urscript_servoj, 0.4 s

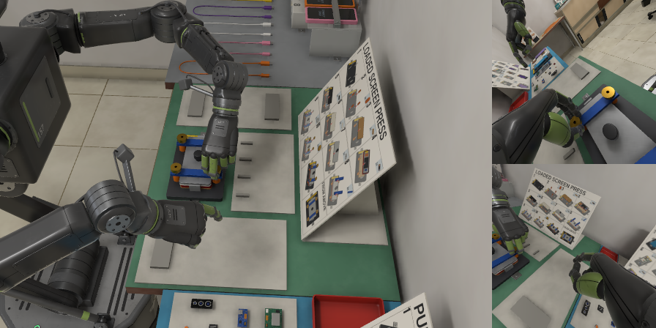R joints 115 77 -100 108 -78 61 -154, 467 -298 154, -6 32 -95, 98 19 0, 0, tips 32 78 94, 29 110 121, 5 40 64, -10 37 59, -22 37 54. L joints 92 16 -89 74 118 -65 -47, 492 -50 58, -1 -1 -100, 16 99 -1, 14, tips 19 -32 124, 25 -58 125, 6 -62 125, -10 -43 56, -22 -42 51. Torso joints 295. Base. Camera 607 -861 934, -3 69 -73, 100 6 1
servoj([2.0072, 1.3441, -1.7393, 1.8774, -1.3559, 1.0689, -2.6884]) # right
rq_move(255) # right
set_thumb([0.032, 0.078, 0.094]) # right
set_index([0.029, 0.110, 0.121]) # right
set_middle([0.005, 0.040, 0.064]) # right
set_ring([-0.010, 0.037, 0.059]) # right
set_little([-0.022, 0.037, 0.054]) # right
servoj([1.5973, 0.2876, -1.5496, 1.2898, 2.0561, -1.1297, -0.8219]) # left
rq_move(218) # left
set_thumb([0.019, -0.032, 0.124]) # left
set_index([0.025, -0.058, 0.125]) # left
set_middle([0.006, -0.062, 0.125]) # left
set_ring([-0.010, -0.043, 0.056]) # left
set_little([-0.022, -0.042, 0.051]) # left
set_torso([0.295])
set_base([0.000, 0.000, 0.0000])

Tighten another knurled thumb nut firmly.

set_thumb([0.033, 0.078, 0.094]) # right
set_index([0.029, 0.109, 0.121]) # right
servoj([1.5979, 0.2907, -1.5507, 1.2983, 2.0498, -1.1225, -0.8022]) # left
rq_move(254) # left
set_thumb([0.008, -0.059, 0.112]) # left
set_index([0.022, -0.047, 0.121]) # left
set_middle([0.005, -0.050, 0.120]) # left
set_little([-0.021, -0.041, 0.052]) # left
set_base([0.000, 0.000, -0.0003])
